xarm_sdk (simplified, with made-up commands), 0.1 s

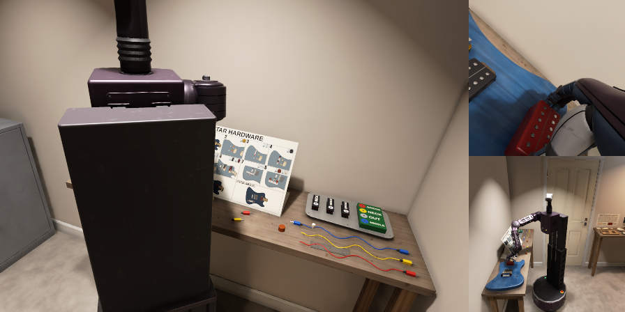R 543 -72 83, 0 0 -100, 76 -65 0, 66, tips 12 0 105, 20 78 106, 5 78 105, -9 36 47, -18 35 42. Base. Camera -558 17 657, 83 -35 -44, -36 -93 7
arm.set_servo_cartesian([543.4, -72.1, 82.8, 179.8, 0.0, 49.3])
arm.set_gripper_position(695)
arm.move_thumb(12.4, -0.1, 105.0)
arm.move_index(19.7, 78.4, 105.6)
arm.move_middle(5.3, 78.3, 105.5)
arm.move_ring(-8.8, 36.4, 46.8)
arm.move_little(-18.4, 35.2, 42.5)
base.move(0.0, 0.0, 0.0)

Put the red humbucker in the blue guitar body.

arm.set_servo_cartesian([542.9, -72.1, 69.7, 179.8, 0.0, 49.3])
arm.set_gripper_position(541)
arm.move_thumb(12.7, 18.9, 105.0)
arm.move_index(18.9, 69.6, 106.8)
arm.move_middle(5.2, 67.0, 104.5)
arm.move_ring(-9.1, 35.8, 46.5)
arm.move_little(-18.1, 35.2, 42.4)
base.move(0.0, 0.1, 0.0)
